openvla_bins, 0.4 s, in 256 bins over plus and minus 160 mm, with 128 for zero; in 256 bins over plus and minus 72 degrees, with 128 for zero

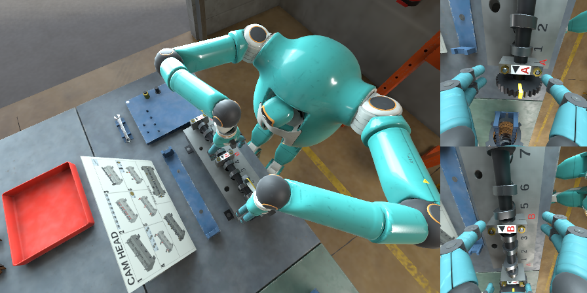R 21 12 722, 1 41 91, 85 -49 21, 95, tips 0 -57 145, 12 55 146, -12 56 147. L 116 195 639, 1 42 91, 85 -49 21, 95, tips 0 57 145, 12 -56 146, -12 -55 147. Base. Camera 822, -1 -41 -91

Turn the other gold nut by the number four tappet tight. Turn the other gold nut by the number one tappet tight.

143 137 123 128 128 128 191 128 127 128 128 128 128 128 128 128 112 118 133 128 128 128 193 128 129 128 128 128 128 128 128 128 128 128 128
